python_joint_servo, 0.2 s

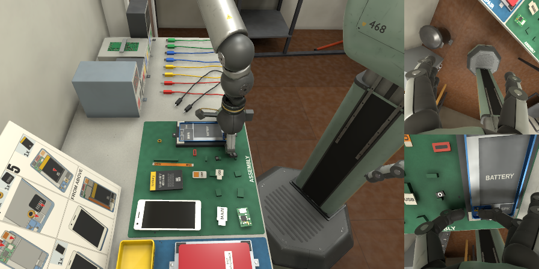R joints 98 37 -126 123 -60 -10 -66, 390 -184 11, -1 -1 -100, -53 -85 1, 22, tips 0 -21 129, 23 102 129, 0 19 126, -23 102 129. L joints 139 49 -120 139 -73 27 -94, 366 223 255, 0 0 -100, 0 -100 0, 126, tips 0 76 145, 23 -74 147, 0 -74 147, -23 -74 147. Torso joints 747. Base. Camera 744 168 625, -38 -52 -76, -82 56 3
right.servo_j([1.717, 0.644, -2.198, 2.150, -1.056, -0.177, -1.159])
right.gripper.move(0.022)
right.move_thumb(0.000, -0.021, 0.129)
right.move_index(0.023, 0.102, 0.129)
right.move_middle(0.000, 0.019, 0.126)
right.move_ring(-0.023, 0.102, 0.129)
left.servo_j([2.435, 0.860, -2.100, 2.429, -1.270, 0.469, -1.648])
left.gripper.move(0.126)
left.move_thumb(0.000, 0.076, 0.145)
left.move_index(0.023, -0.074, 0.147)
left.move_middle(0.000, -0.074, 0.147)
left.move_ring(-0.023, -0.074, 0.147)
torso.move(0.747)
base.move(0.000, 0.000, 0.000)

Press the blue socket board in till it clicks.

right.servo_j([1.705, 0.646, -2.202, 2.141, -1.040, -0.189, -1.166])
right.gripper.move(0.025)
right.move_middle(0.000, 0.021, 0.135)
left.servo_j([2.435, 0.859, -2.100, 2.425, -1.271, 0.472, -1.650])
torso.move(0.746)
base.move(0.000, 0.000, 0.001)
